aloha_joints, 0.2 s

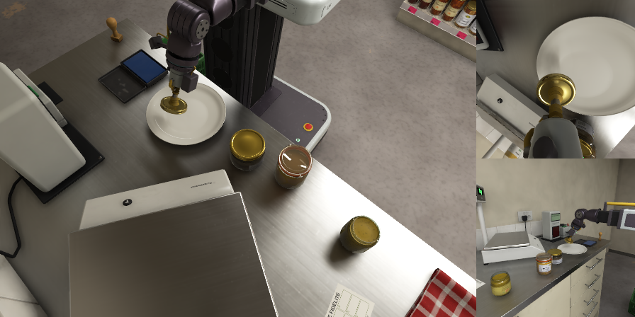R joints 89 93 28 40 0 -68 -94, 56 -627 982, 0 -42 -91, -8 91 -42, 0. Torso joints 630. Camera 454 -934 1589, -27 41 -87, 80 60 3
[1.561, 1.620, 0.028, 0.040, 0.001, -1.190, -1.642, 0.00, 0.630]

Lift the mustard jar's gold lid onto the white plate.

[1.559, 1.601, 0.046, 0.058, -0.001, -1.342, -1.640, 0.00, 0.630]
